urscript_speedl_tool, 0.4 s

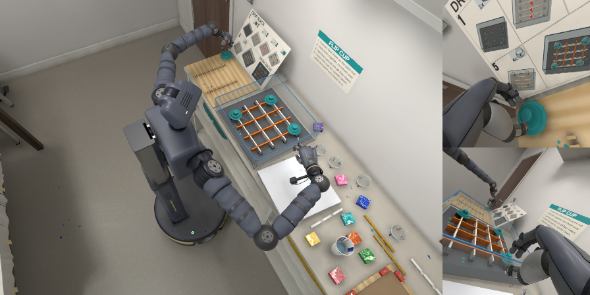R 355 1101 601, -7 82 57, -11 -58 81, 18, tips 15 30 125, 24 63 125, 7 63 126, -10 40 66, -21 39 59. L 31 1196 1440, -1 100 0, -74 -1 -68, 37, tips 15 -21 125, 24 -72 125, 7 -73 125, -10 -40 66, -22 -39 60. Base. Camera 1274, 0 87 50, 100 0 0

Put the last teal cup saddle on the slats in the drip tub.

speedl(in_tool([0.000, 0.000, 0.000, 0.00, 0.00, 0.00]), a=5) # right
rq_move(206) # right
set_thumb([0.000, 0.000, 0.000]) # right
set_index([0.000, 0.000, 0.000]) # right
set_middle([0.000, 0.000, 0.000]) # right
set_ring([0.000, 0.000, 0.000]) # right
set_little([0.000, 0.000, 0.000]) # right
speedl(in_tool([-0.002, 0.001, 0.012, 0.00, 0.00, 0.00]), a=5) # left
rq_move(158) # left
set_thumb([0.000, 0.000, 0.000]) # left
set_index([0.000, 0.000, 0.000]) # left
set_middle([0.000, 0.000, 0.000]) # left
set_ring([0.000, 0.000, 0.000]) # left
set_little([0.000, 0.000, 0.000]) # left
set_base([0.000, 0.000, 0.000])
